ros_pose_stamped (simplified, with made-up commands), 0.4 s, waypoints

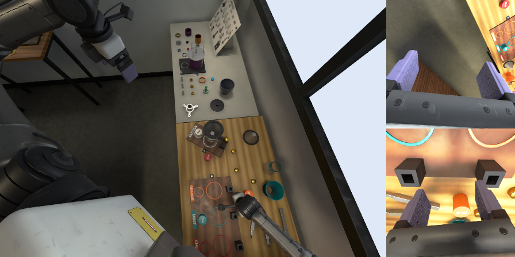R 288 -189 95, 0 0 -100, 54 84 0, 72. L 313 410 622, 0 0 -100, 0 -100 0, 94. Base. Head 40 69. Camera 203 36 962, 28 23 -93, 64 -77 0
right_pose: {position: {x: 0.2884, y: -0.1885, z: 0.0951}, orientation: {x: -0.281, y: -0.960, z: 0.000, w: 0.000}}
right_gripper: {position: 0.0715}
left_pose: {position: {x: 0.3134, y: 0.4102, z: 0.6221}, orientation: {x: -1.000, y: 0.000, z: 0.000, w: 0.000}}
left_gripper: {position: 0.0940}
base: {forward: 0.0000, left: 0.0000, turn_left: 0.000}
head: {pan: 0.697, tilt: 1.200}

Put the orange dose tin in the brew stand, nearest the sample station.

right_pose: {position: {x: 0.3586, y: -0.2206, z: 0.0913}, orientation: {x: -0.350, y: -0.937, z: 0.000, w: 0.001}}
